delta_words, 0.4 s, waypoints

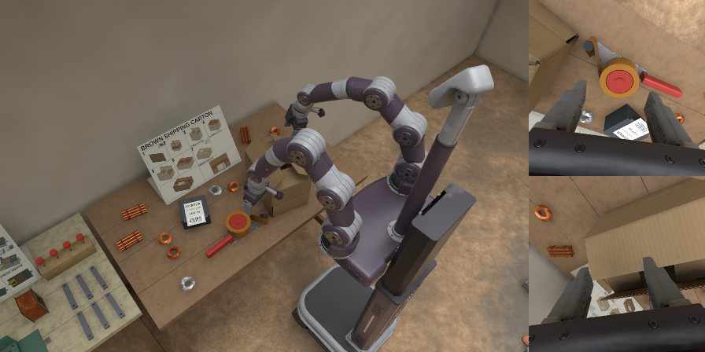R 100 1175 1163, -23 97 12, 25 18 -95, 65. L -49 1262 859, -10 99 8, -57 1 -82, 75. Base. Camera 1494, -1 78 62, 100 1 0

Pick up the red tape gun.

R right 2 away 2 tipaway 0 L right 2 up 1 away 2 tipaway 0 B499529545
